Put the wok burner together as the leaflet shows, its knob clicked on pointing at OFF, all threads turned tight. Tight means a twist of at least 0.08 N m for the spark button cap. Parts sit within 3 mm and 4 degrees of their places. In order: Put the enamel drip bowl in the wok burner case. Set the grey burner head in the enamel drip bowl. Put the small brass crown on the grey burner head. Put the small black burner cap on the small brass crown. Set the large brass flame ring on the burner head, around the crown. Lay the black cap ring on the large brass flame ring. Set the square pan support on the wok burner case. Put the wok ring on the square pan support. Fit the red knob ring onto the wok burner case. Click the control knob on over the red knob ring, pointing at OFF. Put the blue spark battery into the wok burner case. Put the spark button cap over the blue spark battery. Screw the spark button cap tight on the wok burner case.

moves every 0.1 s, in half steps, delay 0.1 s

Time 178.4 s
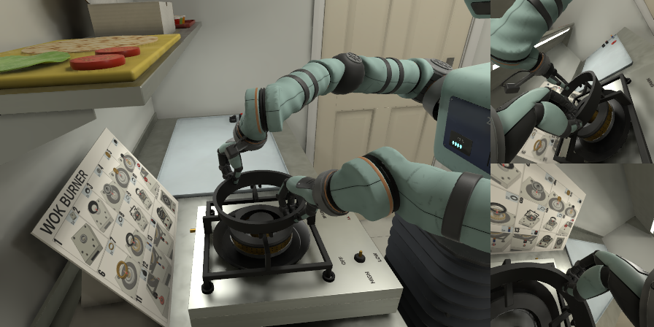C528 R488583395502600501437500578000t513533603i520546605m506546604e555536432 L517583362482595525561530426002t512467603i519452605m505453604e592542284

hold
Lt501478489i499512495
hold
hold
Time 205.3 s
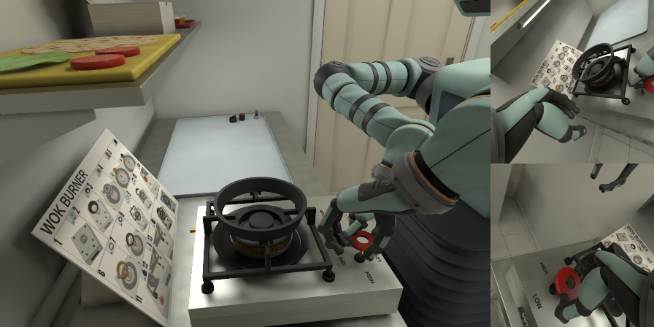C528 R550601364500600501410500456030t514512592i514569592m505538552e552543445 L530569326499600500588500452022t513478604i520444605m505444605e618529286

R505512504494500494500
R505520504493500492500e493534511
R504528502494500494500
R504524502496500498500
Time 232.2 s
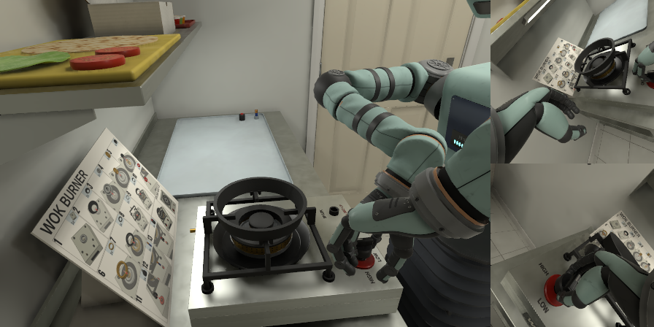C528 R550605363500600500404500473029t513518605i520559605m506560605e551548441 L531569318499600500587500451022t513478604i520444605m505444605e619530277

R501506502500498500500
R502508503
R502504503500500500500
hold
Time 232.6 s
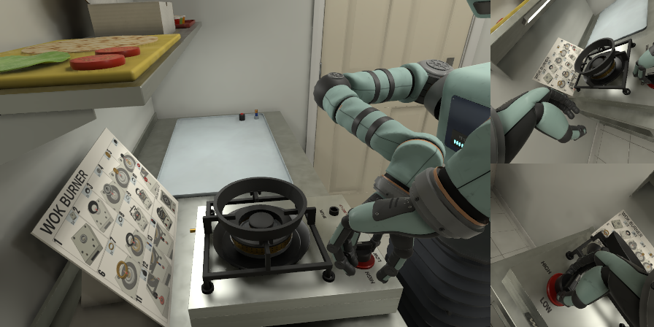C528 R550607363500600500404500472029t513517605i520559605m506560605e551550441 L531569318499600500587500451022t513478604i520444605m505444605e619530277

hold
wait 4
Rt500512498i500494499m500495499
Rt500503500i500498500m500498500
Rt500499500i500501500m500501500
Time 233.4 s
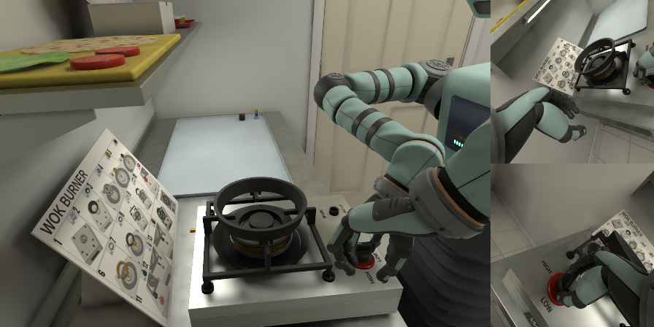C528 R550607363500600500404500472030t513517605i520559606m506560605e551550441 L531569318499600500587500451022t513478604i520444605m505444605e619530277

Rt500499500i499501500m500501500
Rt500499500i499502500m500502500
Rt500498500i500503500m500503500
R504494502t500494500i500508500m500506500
R501488502
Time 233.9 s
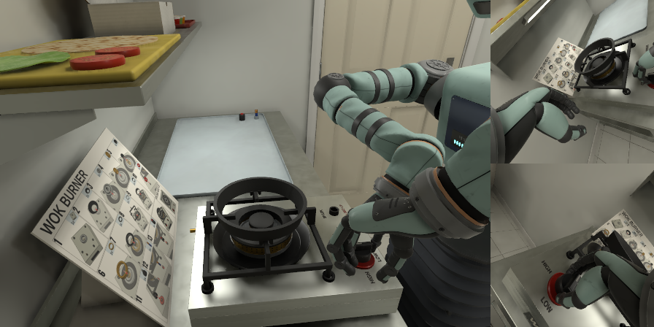C528 R550607363500600500404500472036t513514605i520563606m506563605e551549441 L531569317499600500587500451022t513478604i520444605m505444605e619530277

R501478502t500497500i500504500m500504500
R504468502
R504468502
R502474503
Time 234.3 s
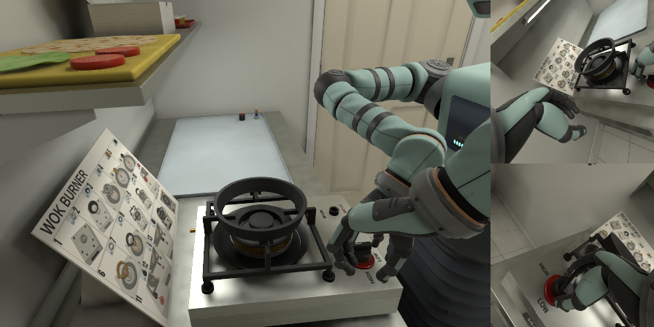C528 R551602363500600500404500472045t512510605i520568606m506568605e551546441 L531569318499600500587500451022t513478604i520444605m505444605e619530277

R501482502
R501488502
hold
hold
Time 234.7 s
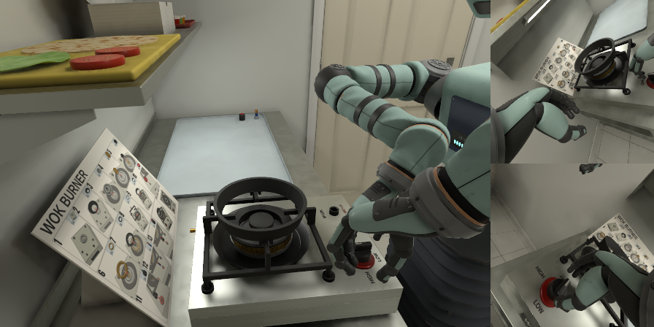C528 R550599363500600500404500472045t512510605i520568606m506568605e552544441 L531569317499600500587500451022t513478604i520444605m505444605e619530277

hold
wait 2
R502498503500466500500t500507500i500495500m500494500
R502498503500432500500t500513500i500489500m500489500
R500498504500424500500t500513500i500488500m500488500
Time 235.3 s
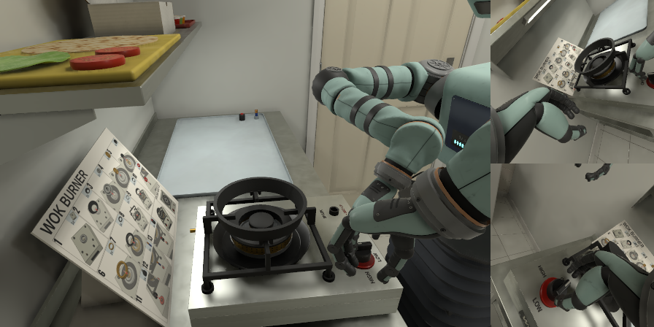C528 R551599363500600500414500449035t512516605i520563606m506563605e550549447 L531569317499600500587500451022t513478604i520444605m505444605e619530277

R500496504500426500500t501506499i500497499m500497499
R502496503498428501500t500501500i500497500m500499500
R504498502498430501500t500503499i500496499m500498500
R504498502500436500500t501510497i500492498m499494498
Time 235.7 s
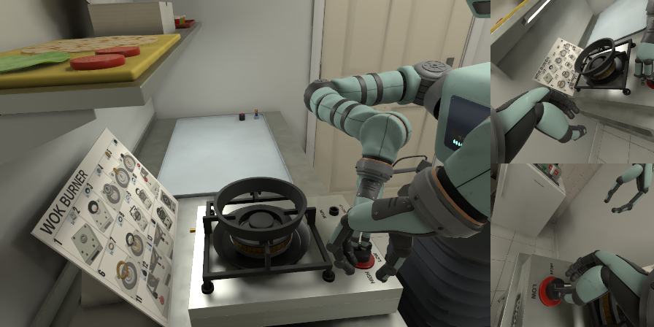C528 R551599363500600500454500411022t513522605i520556605m506557605e548558458 L531569318499600500587500451022t513478604i520444605m505444605e619530277

R501498502500442500500t500500499i500499500m500499500e502528515
R499498503500450500500t500505499i500498500m500498500
R502498503500456500500t499496501i500502501m500501501
R504496502500464500500t500503500i500498500m500498500
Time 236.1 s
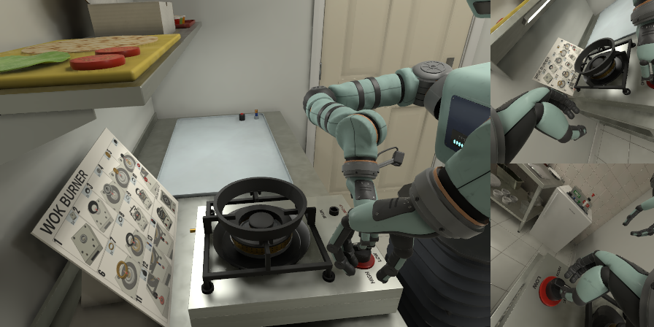C528 R550599364500600500491500400014t513527603i520553605m505554605e549562460 L531569318499600500587500451022t513478604i520444605m505444605e619530277

R502496503500472500500t500497501i500502500m500500501
R502498503500480500500
R502500503500488500500m500501500
R502504503
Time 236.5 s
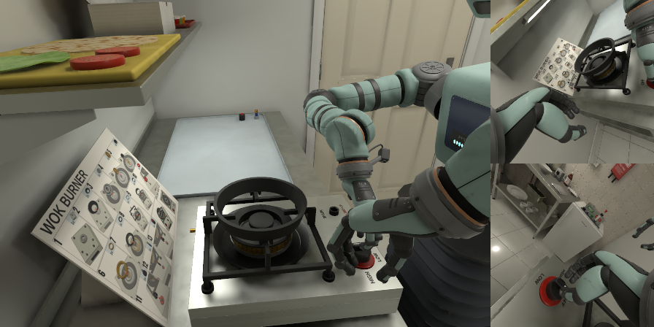C528 R551600364500600500507500400017t513525604i520554605m505554605e549564459 L531569317499600500587500451022t513478604i520444605m505444605e619530277

R501510502
R501512502
R501512502
R504510502
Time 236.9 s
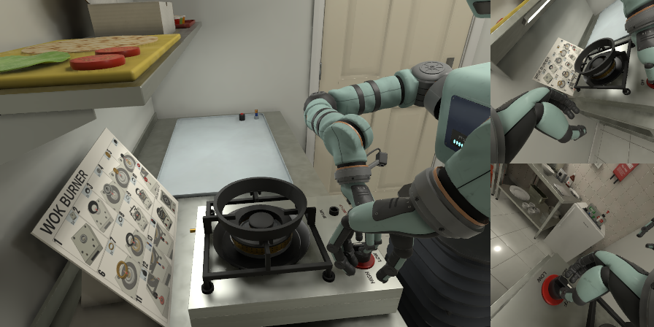C528 R550603364500600500508500400018t513525604i520555605m505555605e549566459 L531569318499600500587500451022t513478604i520444605m505444605e619530277

R504508502
R501508502
R501512502
R502516503
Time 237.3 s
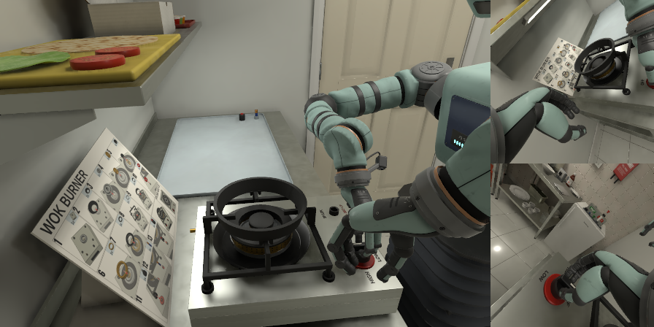C528 R551604363500600500508500400019t513523604i520555605m505554604e549567459 L532568318499600500587500451022t513478604i520444605m505444605e619530277

R502520503t500504499i500499500m500500501
R499522503t501508499i500498500m500499501
R499526503
hold
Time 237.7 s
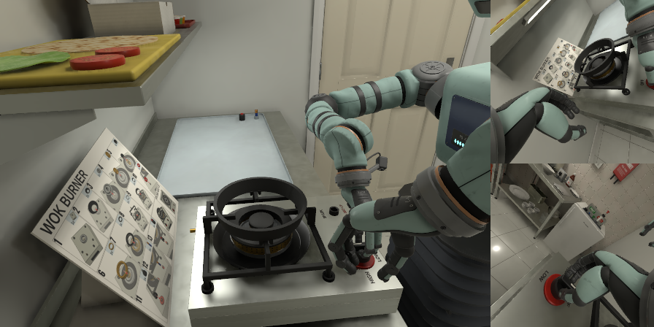C528 R551604363500600499508499400019t512523604i520555605m505554604e549567459 L532568318499600500587500451022t513478604i520444605m505444605e618530277

Rm500499500
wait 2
R500516504t501506498
R500508504t501502499i500501500m500502501
R501500502t500497500i500503500m500505501
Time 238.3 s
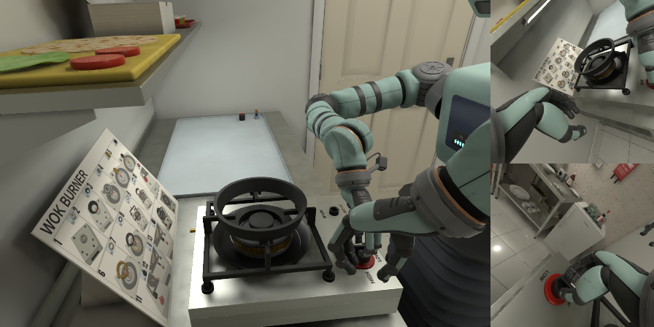C528 R551604364500600500508500400018t513524604i520555605m505554604e549567459 L531569318500600500587500451022t513478604i520444605m505444605e618530277

R501490502t500495500i500504500m500506501
R502480503i500505501m500506502
R503470505m500503501
R503462517500502500500i500501500m500501500
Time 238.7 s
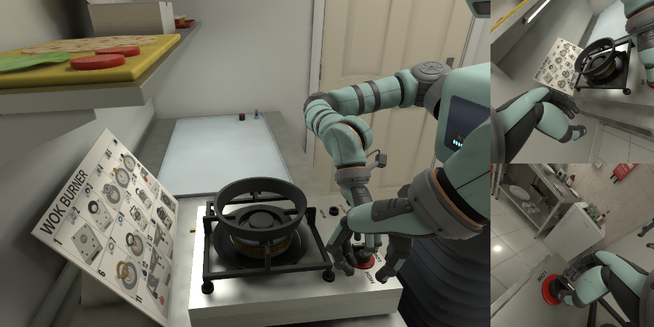C528 R550601364500600500508500400028t512519604i520560606m505560606e549565459 L531569317500600500587500451022t513478604i520444605m505444605e619530277

R500460535500508500500
R495472568500516500500
R490486598500522500500
R488496618500526500500
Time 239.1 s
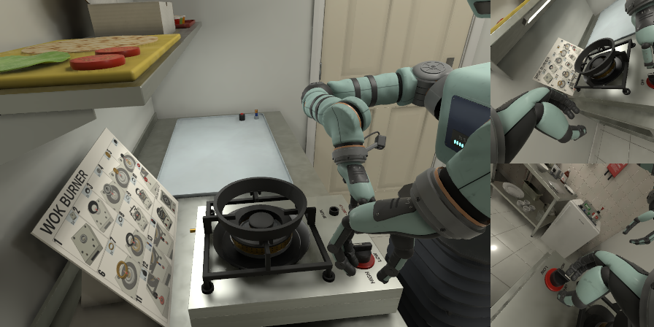C528 R549595377500600500496500400028t512519604i520560605m505560605e549560474 L531569317499600500587500451022t513478604i520444605m505444605e619530277

R488502627500528500500e528502620
R488506630502528499500
R488506630502528499500
R487504628502530499500
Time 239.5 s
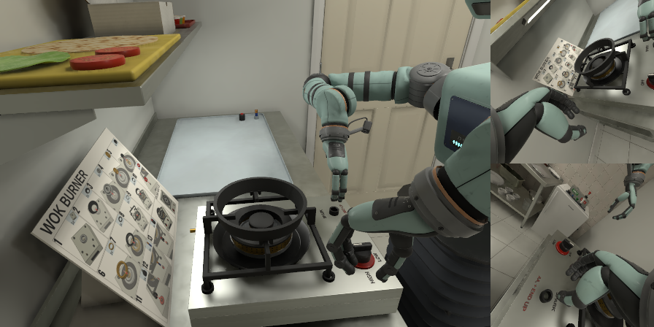C528 R546596405499600499475499403029t512519604i520560605m505560605e558559501 L531568318499600500587500451022t513478604i520444605m505444605e619530277

R488506630502530499500
R486506631502530499500
R486504631502530499500
R488504630502530499500
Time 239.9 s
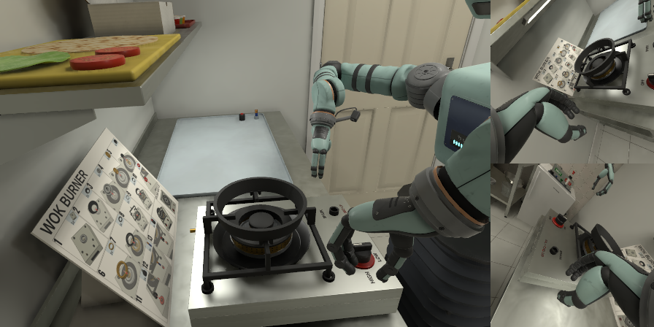C528 R542597434500600499454499411029t512519604i520560605m505560605e577553524 L531568318499600500587500451022t513478604i520444605m505444605e619530277

R488506630502530499500
R487506628503528501500
R487504628503528501500
R487504628502530499500 L502498499
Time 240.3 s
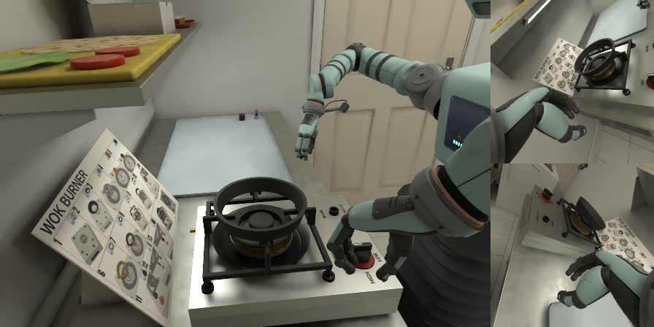C528 R539599462500600500435500424029t512519604i520560605m505560605e600540535 L531568318499600500587500451022t513478604i520444605m505444605e619530277

R487504625500530500500
R486504626500530500500
R487504628502528499500
R488502627503528501500
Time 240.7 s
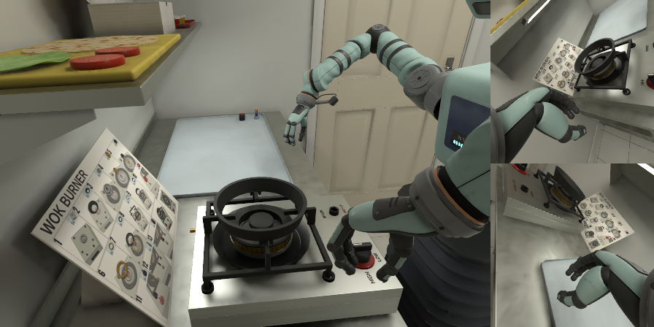C528 R536600490500600499420500440029t512519604i520560605m505560605e614528535 L531569318499600500587500451022t513478604i520444605m505444605e619530277

R488502627503530501500
R488504627502530499500
R488504627500528500500
R487504625501528502500
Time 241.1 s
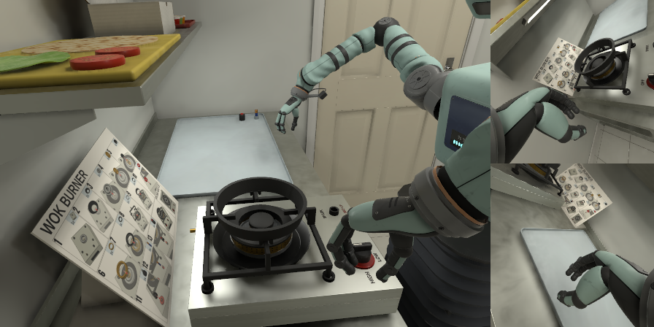C528 R533602519500600499408500460029t512519604i520560605m505560605e618525534 L531569318499600500587500451022t513478604i520444605m505444605e619530277

R487504625503530501500
R487506625502530499500
R487506625502528499500
R487506625502528499500
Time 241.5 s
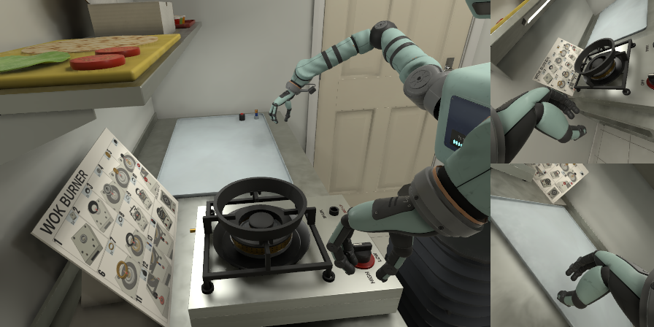C528 R529603547500600500402500482029t512519604i520560605m505560605e616529535 L531568318499600500587500451022t513478604i520444605m505444605e618530277

R488506623502528499500
R490506610502526499500
R491506593500524500500
R493504571501518502500
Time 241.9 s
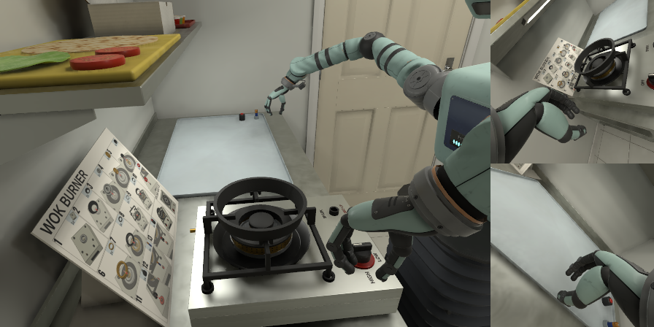C528 R527604572500600499400500502029t512519604i520560605m505560605e608538537 L531568318499600500587500451022t513478604i520444605m505444605e619530277

R495502547503512501500
R498500520502506499500
hold
hold
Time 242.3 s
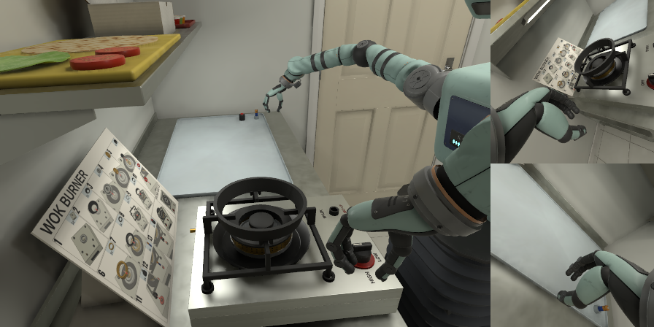C528 R526605579500600500400500507029t512519604i520560605m505560605e605542537 L531568318499600500587500451022t513478604i520444605m505444605e619530277

hold
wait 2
R501498497
R500498496
R501496495
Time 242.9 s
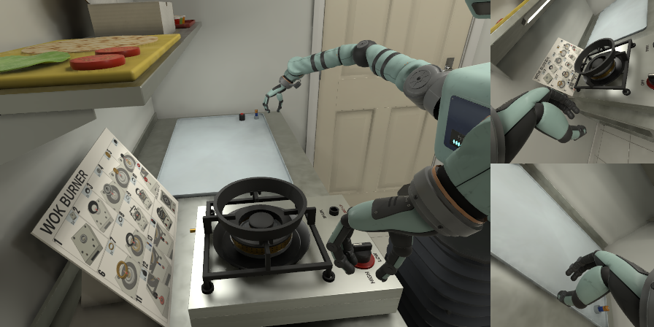C528 R526605579500600500400500507029t512519604i520560605m505560605e605542537 L531568318500600500587500451022t513478604i520444605m505444605e619530277

hold
hold
hold
B501497500
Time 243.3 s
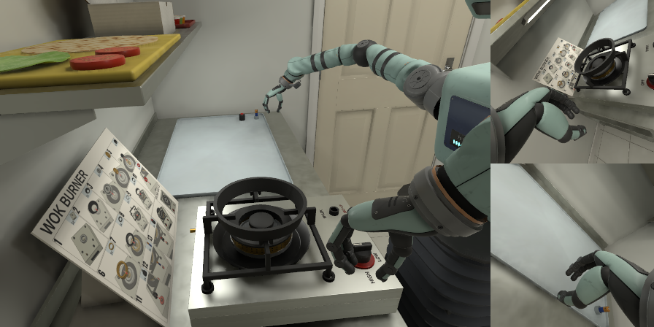C528 R525605578500600500400500507029t512519604i520560605m505560605e605542537 L531568318500600500587500451022t513478604i520444605m505444605e619530277

B502488500
B505475501
B508463501
R497510515 B510453501
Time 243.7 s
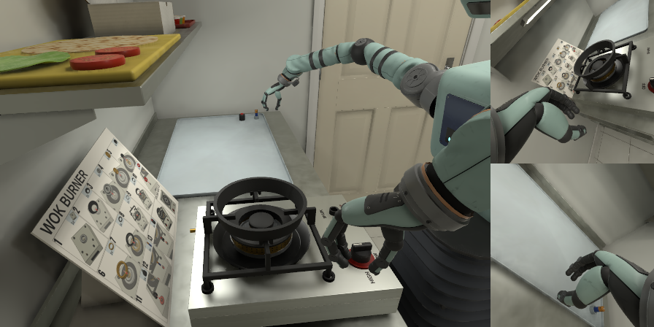C528 R523603586500600501400500507029t512519604i520560605m505560605e601543546 L529569326499600500588501452022t513478604i520444605m505444605e615530287

B511445501
B512442501
B511443501
B510447501
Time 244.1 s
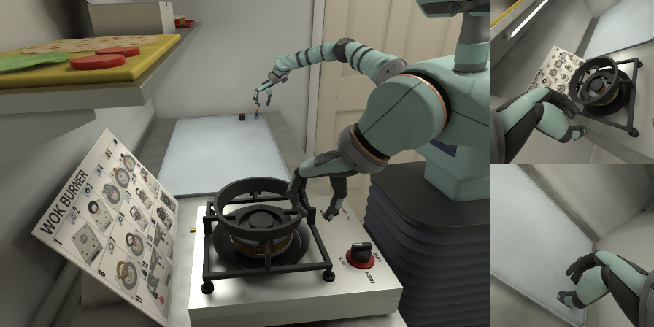C528 R513605613500600500400500507029t512519604i520560605m505560605e594542570 L521568352500600499588500452022t513478604i520444605m505444605e608530311

B509454500
B508465500
B505478500
B502491500
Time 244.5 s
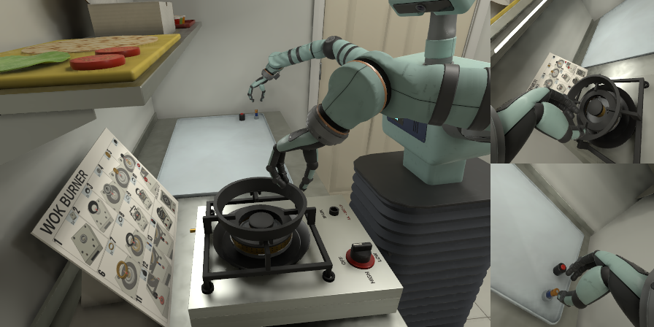C528 R508606629500600500400500507029t512519604i520560605m505560605e589542586 L516568368500600499588500452022t513478604i520444605m505444605e604530326

hold
hold
hold
hold
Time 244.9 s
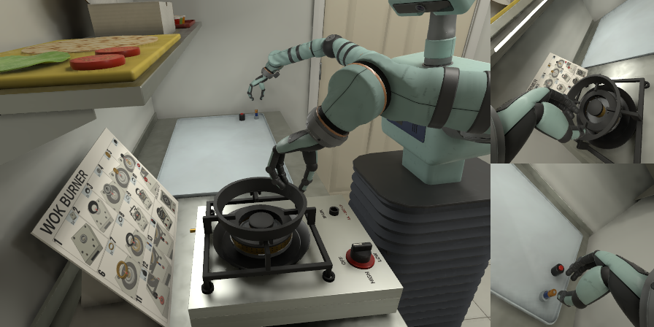C528 R509604627500600501400500506029t512519604i520560605m505560605e589542586 L516569366499600500588501452022t513478604i520444605m505444605e604530327

hold
hold
hold
hold
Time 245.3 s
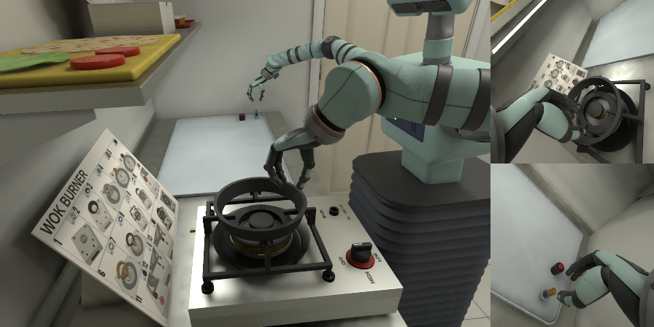C528 R508605628500600500400500506029t512519604i520560605m505560605e588542586 L516568368500600499588500452022t513478604i520444605m505444605e603530327

R503504498
R502520503
R499536505
R500542507e490540503
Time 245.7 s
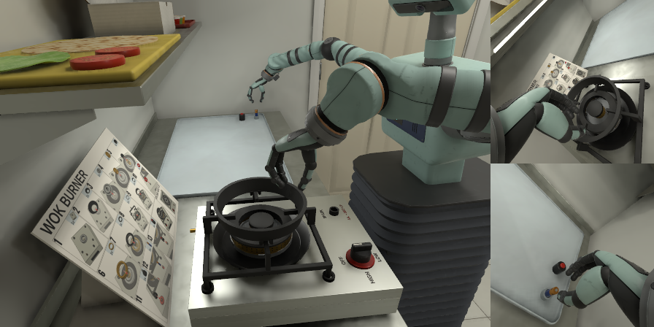C528 R508610628500600500400500507029t512519604i520560605m505560605e587545586 L516568367499600500588500452022t513478604i520444605m505444605e603530327

R500540504
R504534502
R503522498
R502512499
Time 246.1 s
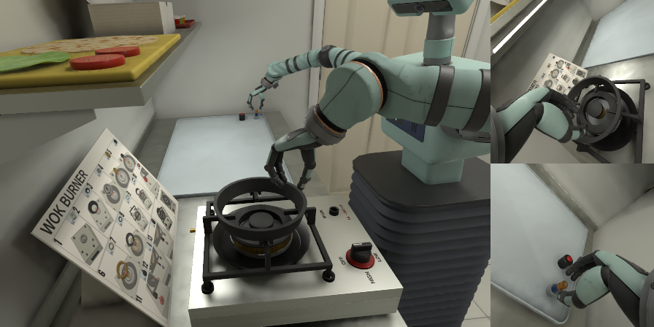C528 R508618629500600500400500506029t512519604i520560605m505560605e586552587 L516568367499600499588500452022t513478604i520444605m505444605e603530327

R502504499
R502500499e503512501 Le497502499
hold
hold
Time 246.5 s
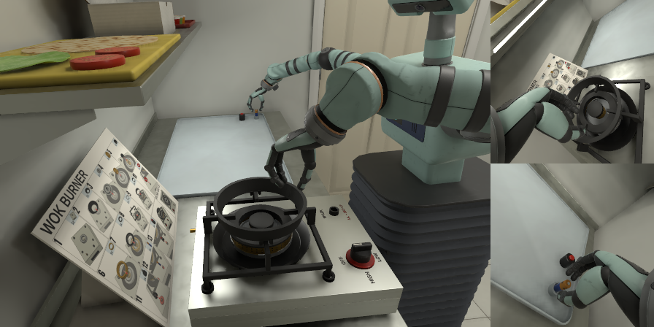C528 R508619630500600500400500507029t512519604i520560605m505560605e586554587 L516568367499600500588500452022t513478604i520444605m505444605e603530327

hold
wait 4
R503494498
hold
hold
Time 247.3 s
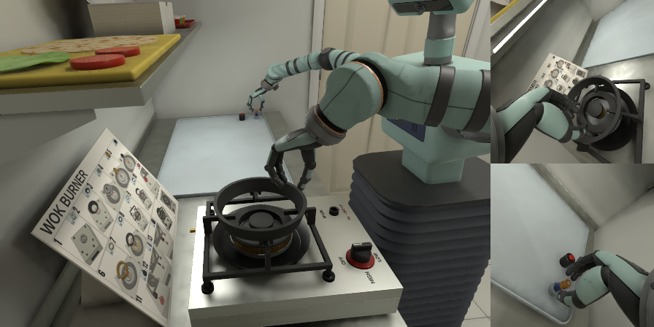C528 R508619629500600500400500506029t512519604i520560605m505560605e586554587 L516568367500600500588500452022t513478604i520444605m505444605e603530327

hold
R502498499t500504500i500495500m500495500
R502500499
R502500499t500504500
R502498499m500499500
